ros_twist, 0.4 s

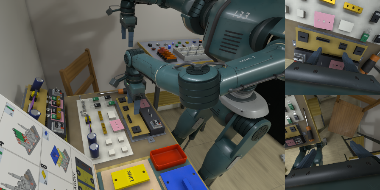R 333 -395 217, 0 0 -100, 0 -100 0, 110. L 402 -64 60, 0 0 -100, 3 -100 0, 66. Base. Camera 609 520 534, -32 -76 -56, -94 35 6

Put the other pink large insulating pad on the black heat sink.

right_twist: {linear: {x: 0.000, y: 0.000, z: 0.000}, angular: {x: 0.00, y: 0.00, z: 0.00}}
right_gripper: {position: 0.110}
left_twist: {linear: {x: 0.166, y: 0.098, z: -0.021}, angular: {x: 0.00, y: 0.01, z: 0.10}}
left_gripper: {position: 0.066}
cmd_vel: {linear: {x: 0.000, y: 0.000}, angular: {z: 0.000}}
